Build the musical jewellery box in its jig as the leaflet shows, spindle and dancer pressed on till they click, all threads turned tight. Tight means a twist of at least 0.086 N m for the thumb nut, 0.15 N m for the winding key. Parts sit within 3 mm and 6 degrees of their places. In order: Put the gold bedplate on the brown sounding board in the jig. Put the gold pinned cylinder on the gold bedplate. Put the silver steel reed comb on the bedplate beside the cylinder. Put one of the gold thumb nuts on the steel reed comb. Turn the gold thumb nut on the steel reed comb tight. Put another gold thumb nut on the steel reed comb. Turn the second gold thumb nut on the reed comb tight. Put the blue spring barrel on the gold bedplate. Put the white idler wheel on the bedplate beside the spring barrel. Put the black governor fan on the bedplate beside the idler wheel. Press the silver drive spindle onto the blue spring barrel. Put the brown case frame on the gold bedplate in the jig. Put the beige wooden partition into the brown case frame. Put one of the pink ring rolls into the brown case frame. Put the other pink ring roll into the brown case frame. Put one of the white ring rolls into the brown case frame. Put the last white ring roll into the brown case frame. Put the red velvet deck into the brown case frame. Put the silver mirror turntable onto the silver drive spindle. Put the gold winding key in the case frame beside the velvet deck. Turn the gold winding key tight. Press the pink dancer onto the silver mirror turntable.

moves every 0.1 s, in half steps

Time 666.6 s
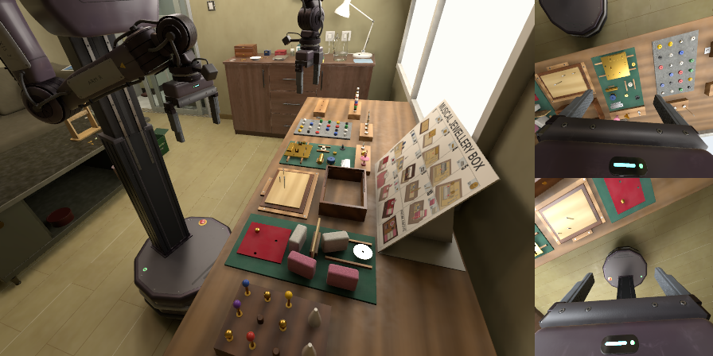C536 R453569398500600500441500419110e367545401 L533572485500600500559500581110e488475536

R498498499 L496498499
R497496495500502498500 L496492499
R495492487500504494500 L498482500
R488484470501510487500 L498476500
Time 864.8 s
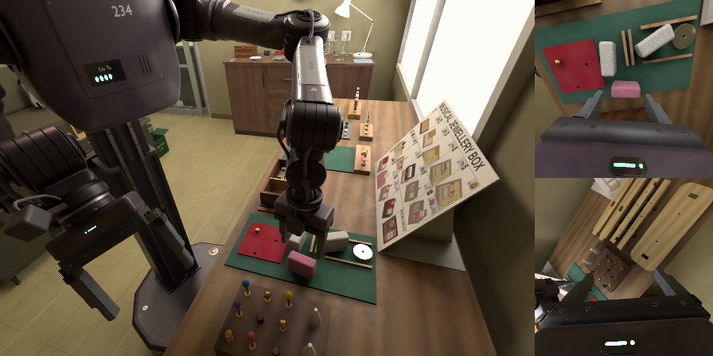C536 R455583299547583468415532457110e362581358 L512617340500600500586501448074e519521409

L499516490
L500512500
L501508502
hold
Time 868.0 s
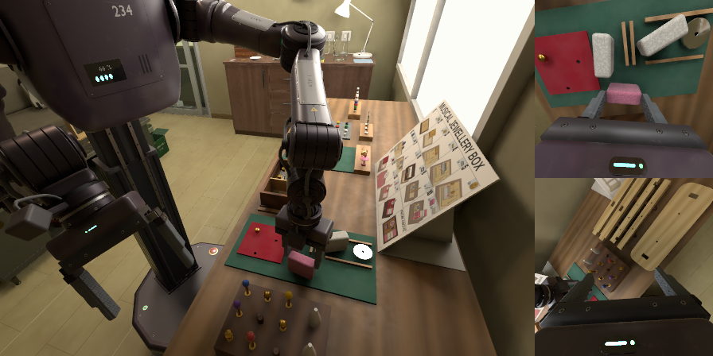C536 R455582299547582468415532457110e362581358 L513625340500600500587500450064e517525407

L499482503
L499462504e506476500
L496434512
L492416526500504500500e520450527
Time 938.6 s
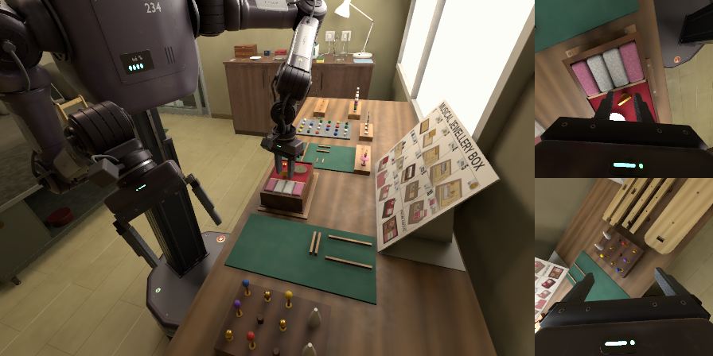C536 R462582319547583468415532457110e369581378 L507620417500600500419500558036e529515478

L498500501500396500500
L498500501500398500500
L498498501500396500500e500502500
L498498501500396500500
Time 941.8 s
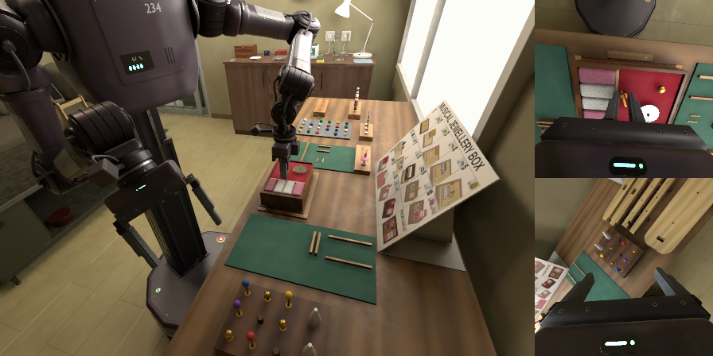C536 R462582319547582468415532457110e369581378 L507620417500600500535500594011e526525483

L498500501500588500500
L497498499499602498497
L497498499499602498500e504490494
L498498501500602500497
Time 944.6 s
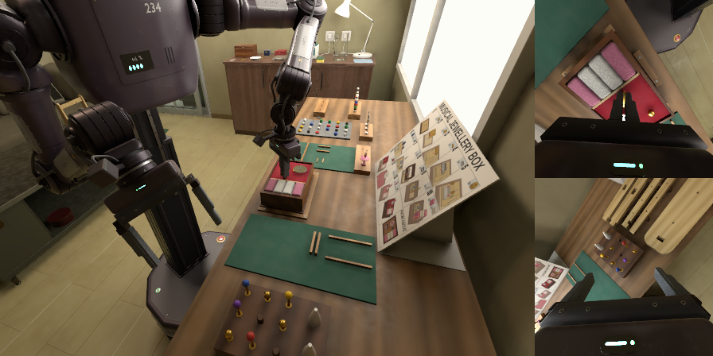C536 R462582319547582468415532457110e369581378 L507620417500600500462500593003e529514477

L497498499500596500500
L497498499500560500500
hold
hold
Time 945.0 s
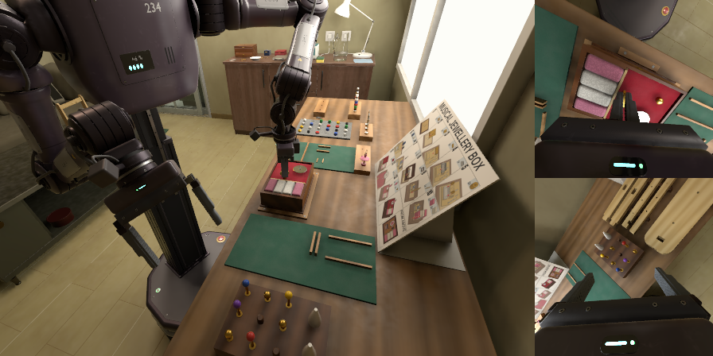C536 R462582319547582468415531457110e369581378 L507620417500600500497500600003e530513476

hold
L497498499500500500533
hold
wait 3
L498498501
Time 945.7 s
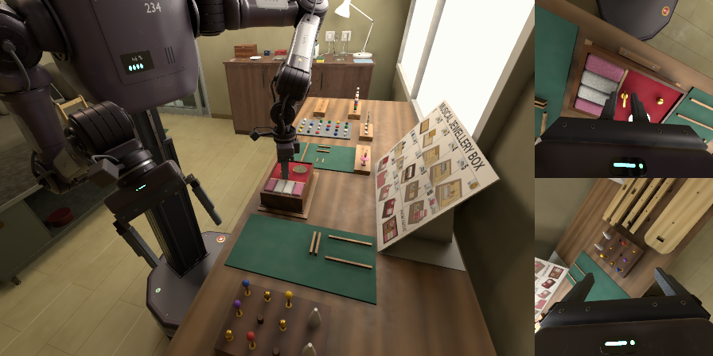C536 R462582319547583468415532457110e369581378 L507620417500600500497500600031e530513476

hold
hold
L498498501500476500500
L498498501500436500500
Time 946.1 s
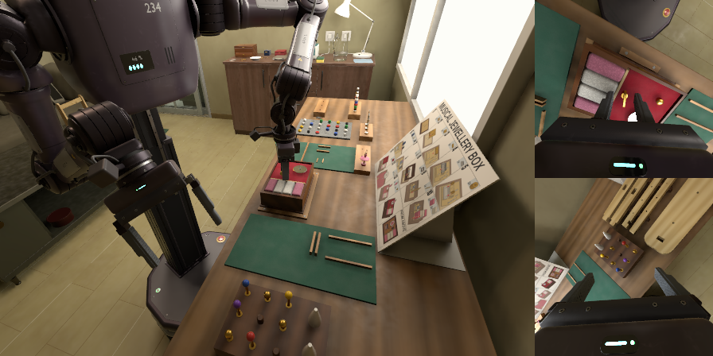C536 R462582319547582468415532457110e369581378 L507620417500600500490500600036e530513476

L498500501500408500500
L498500501499398498500
L498498501499396498500e499506503
L496498501500398500500
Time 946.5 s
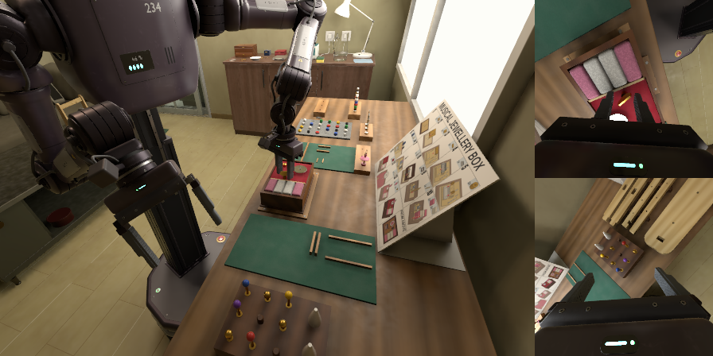C536 R462582319547582468415531457110e369581378 L507620417500600500425500566036e529515478

L497498499500398500500
L498498501500398500500
L498498501500398500500
L498500501499398498500e500504500
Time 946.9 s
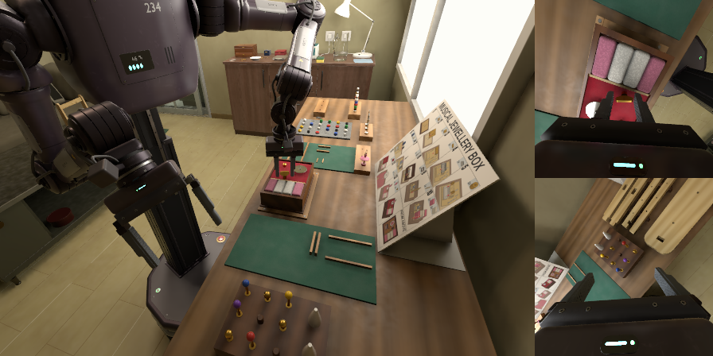C536 R462582319547583468415532457110e369581378 L507620417500600500400500494036e528517479

L498500501499398498500
L497498499500398500500
L496498501500398500500
L496498501500398500500
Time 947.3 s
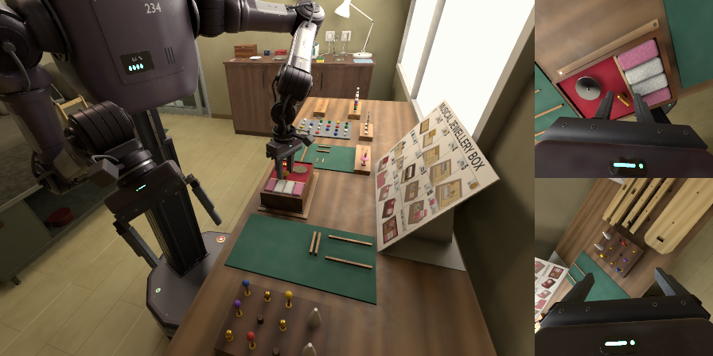C536 R462582319547583468415532457110e369581378 L507620417500600500433500426036e528519480

L497498499500398500500e500504500
L497500499500398500500
L497500499500420500500
L498498501500462500500
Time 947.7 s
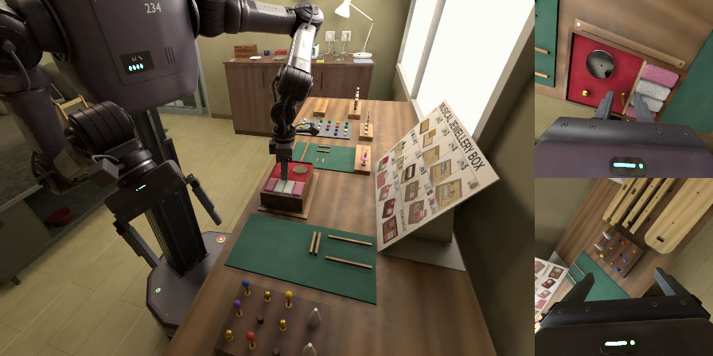C536 R462582319547582468415532457110e369581378 L507620417500600500493500400036e527520481

hold
L498498501
L498498501499500498474
hold
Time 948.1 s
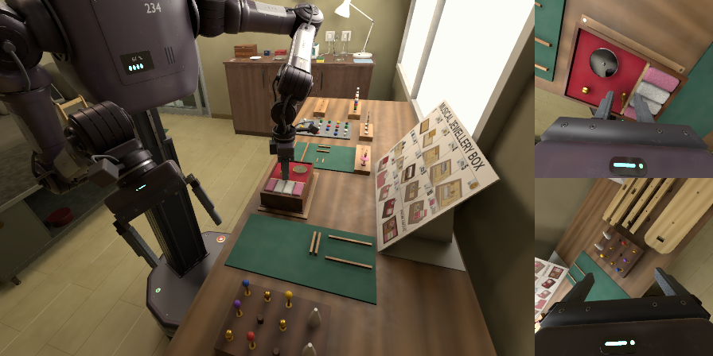C536 R462582319547583468415532457110e369581378 L507620417500600500503500400036e527520481

hold
L498500501
hold
hold
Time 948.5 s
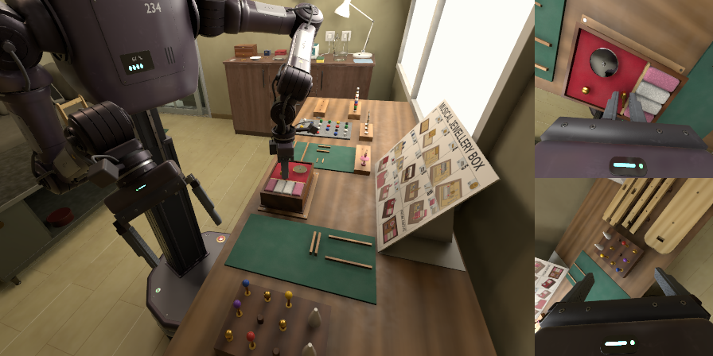C536 R462582319547583468415532457110e369581378 L507620417500600500503500400018e527520481

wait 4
L498498501500500500497
hold
hold
hold
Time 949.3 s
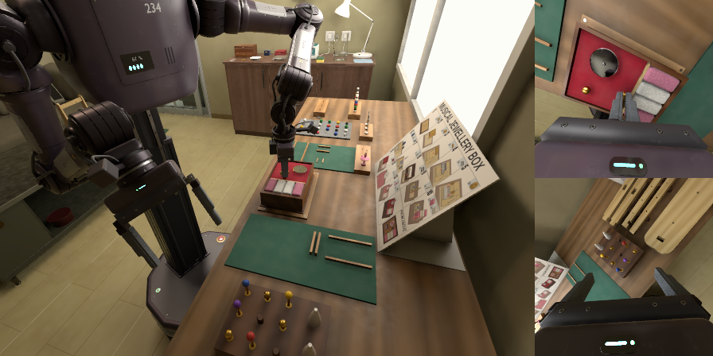C536 R462582319547582468415532457110e369581378 L507620417500600500503500400005e527520481

L497498499500500500497
hold
hold
hold
L497498499500524500500
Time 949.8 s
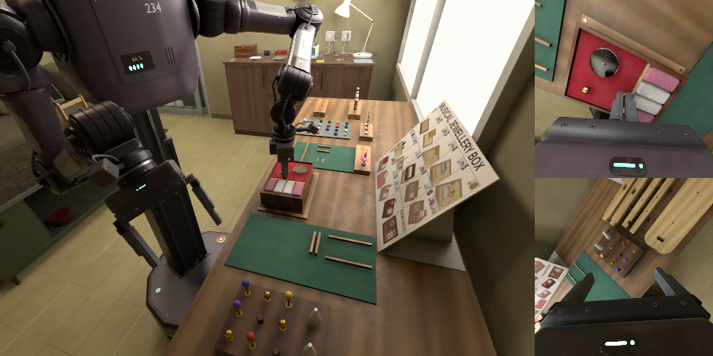C536 R462582319547582468415531457110e369581378 L507620417500600499503499400003e527520481

L497498499502568499506
L497498499502596499500e506490487
L497498499500604500500
L498498501500606500500
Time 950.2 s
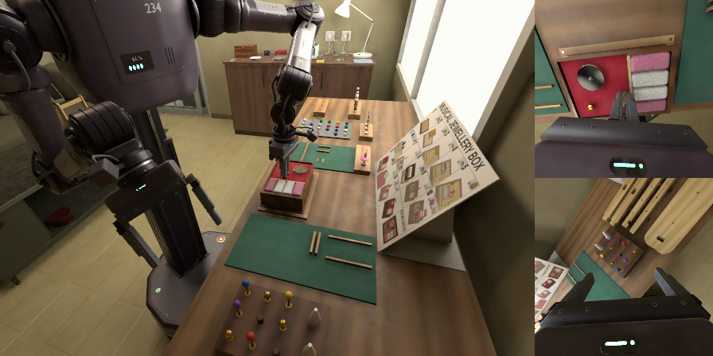C536 R462582319547582468415531457110e369581378 L507620417500600500451500413003e528519480

L498498501500606500500
L498498501500604500500
L498498501500604500500e505486490
L498498501499582498500
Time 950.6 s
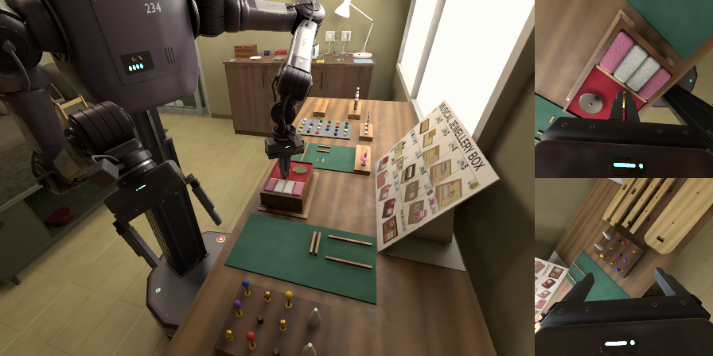C536 R462582319547582468415532457110e369581378 L507620417500600500404500474003e528517479

L498498501499542498506
hold
hold
hold
hold
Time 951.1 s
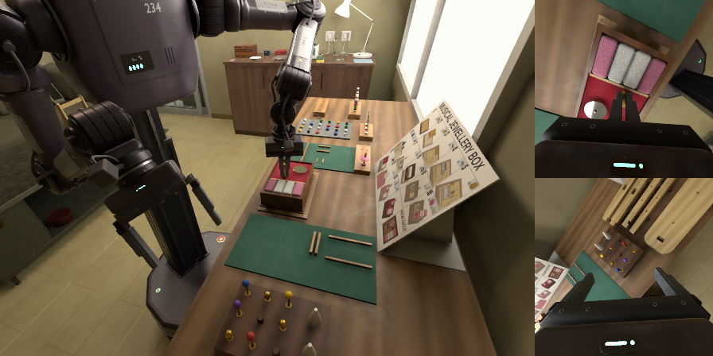C536 R462582319547583468415532457110e369581378 L507620417500600500400500501005e529516479

hold
L498498501500502500510
L498498501500502500509
hold
hold
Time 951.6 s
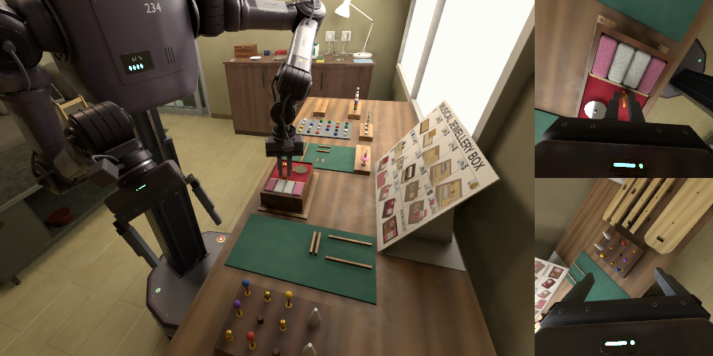C536 R462582319547582468415531457110e369581378 L507620417500600500400500502015e529516479

L498490501
L498476501
L507462502500492500500
L520452508502482499500
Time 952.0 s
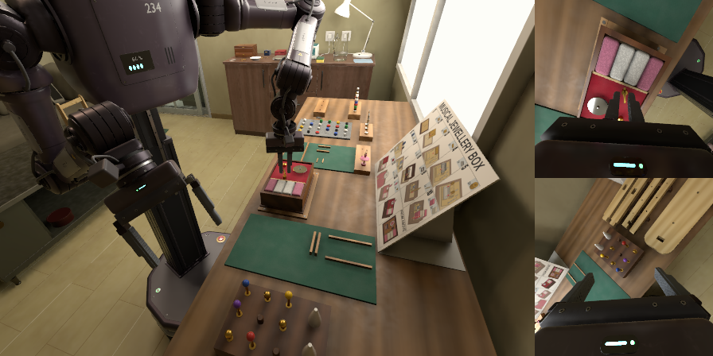C536 R462582319547583468415532457110e369581378 L508615417500600500400500499014e528515481

L537456515500464500508
L550474521500446500500
L559488524500434500500
L563496525500430500500
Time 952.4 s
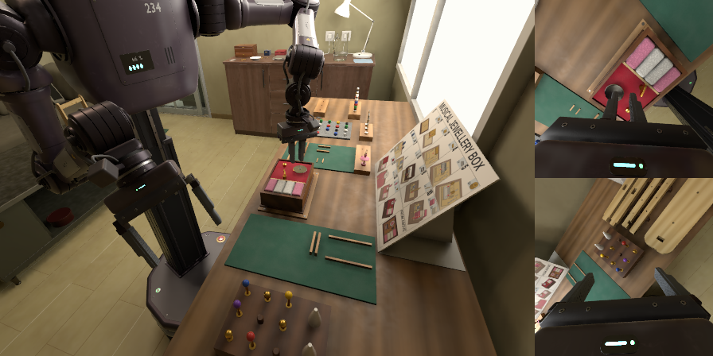C536 R462582319547582468415532457110e369581378 L519609421500600500407500462022e525512489

L566498526500430500500
L568498525502430499500
L568498525502430499500
L566498526500432500500
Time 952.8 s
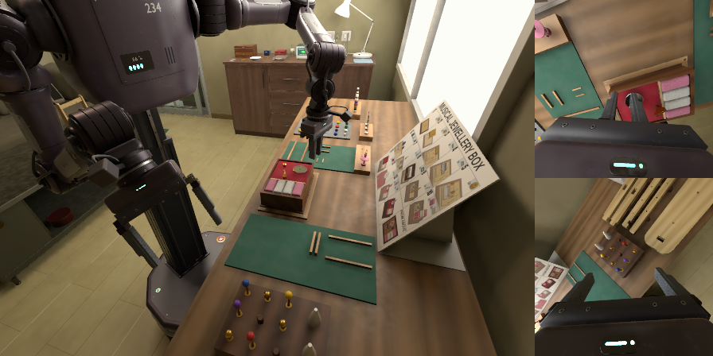C536 R462582319547582468415531457110e369581378 L534609427500600500440500420022e523512494

L567498528499432498500
L566498526499430498500e502492499
L568498525500430500500e502494495
L568498525500432500500
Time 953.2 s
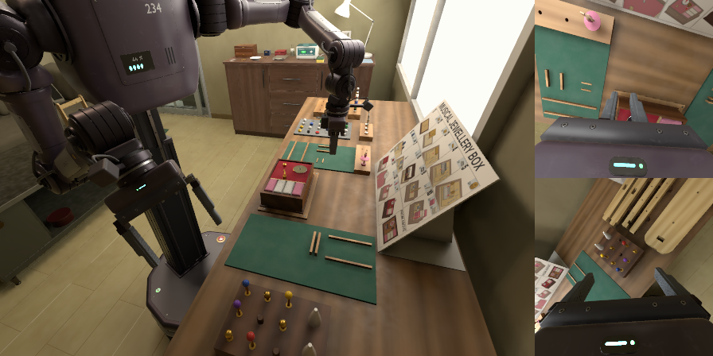C536 R462582319547582468415531457110e369581378 L550609433500600500490499400022e522511495

L566500526502432499500
L566498526501430497500
L566496526499430498500
L566498526500430500500
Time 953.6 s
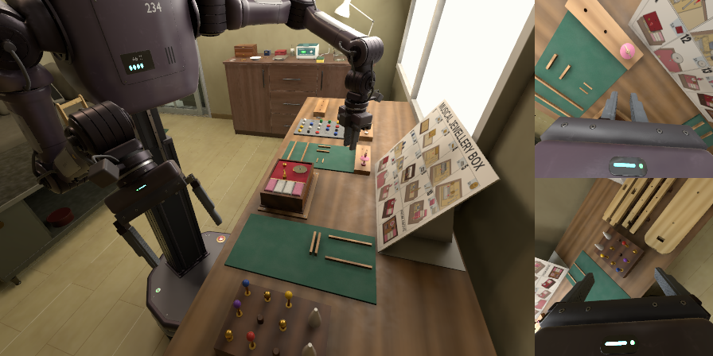C536 R462582319547583468415531457110e369581378 L564609438500600500536500407022e523512493

L563498525500432500500
L561498523501436497500
L551502518501448497500
L532512512500466500500
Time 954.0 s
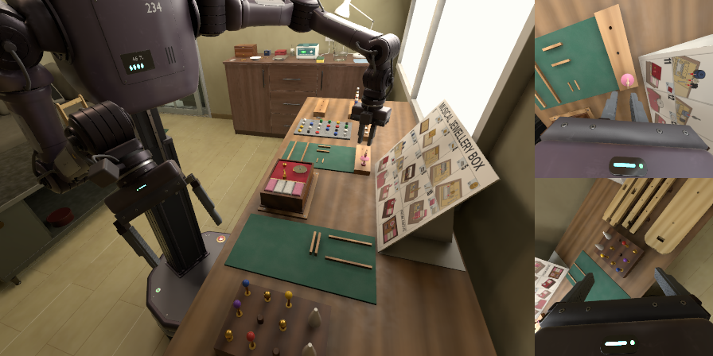C536 R462582319547583468415531457110e369581378 L579609444500600500580500440022e526513487

L515516506500482500500
L505514502
L498510501
L496506501
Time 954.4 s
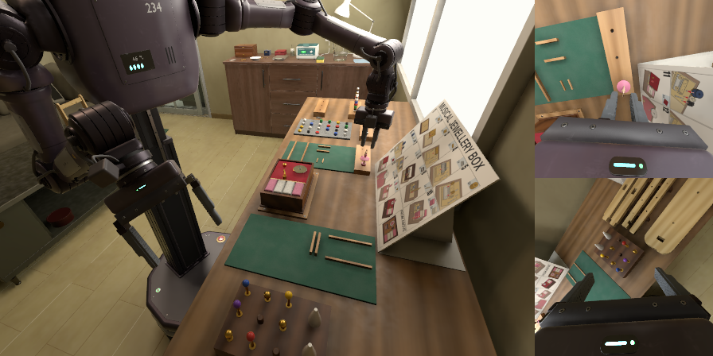C536 R462582319547582468415531457110e369581378 L582613445500600500584500446022e527515485

Le501496496
hold
hold
hold
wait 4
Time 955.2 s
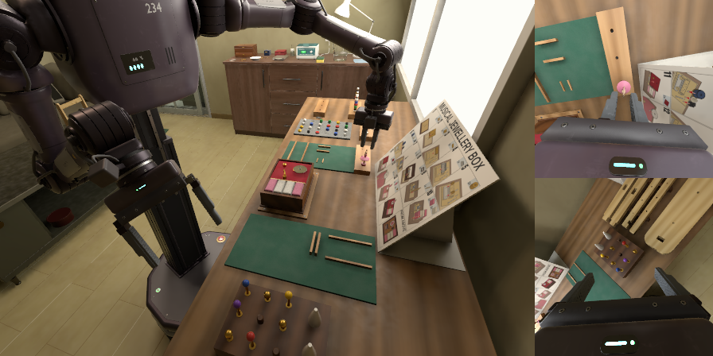C536 R462582319547582468415531457110e369581378 L582613445500600500584500446022e527514485

L496510499
L496522499
L497530499
L497534499
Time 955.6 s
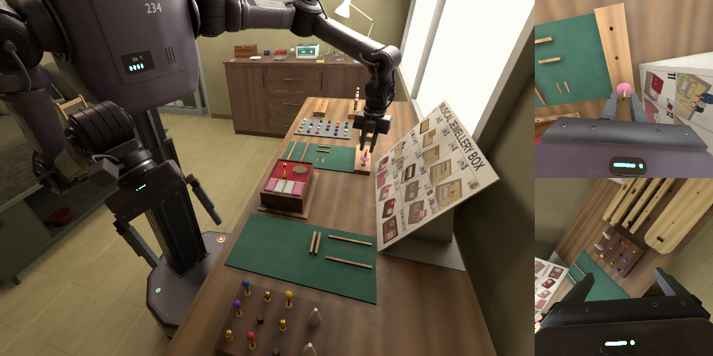C536 R462582319547582468415531457110e369581378 L581617445500600500584500446022e527516483

L497532499
L498524501
L496512501
hold
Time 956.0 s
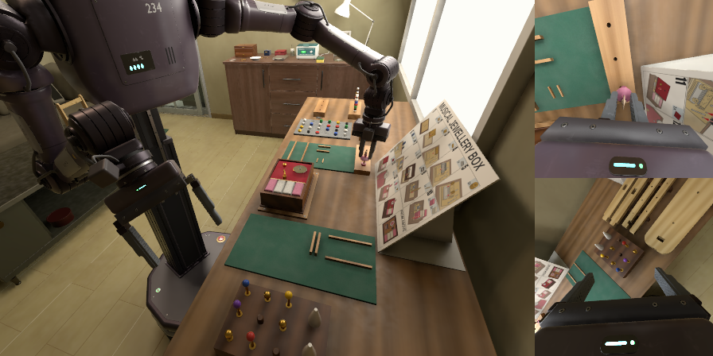C536 R462582319547583468415531457110e369581378 L582624445500600500584500446022e528519481

hold
L497496499500500500492
hold
hold
